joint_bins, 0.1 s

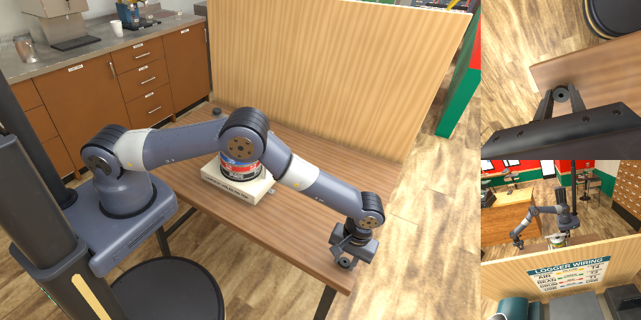R joints 68 78 37 0 65 -67, 303 -594 19, -1 0 -100, 1 100 0, 31. Torso joints 556. Base. Camera -225 -607 758, 63 45 -63, 57 -82 -1

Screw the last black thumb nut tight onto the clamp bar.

126 117 139 128 129 116 0 128 128 128 128
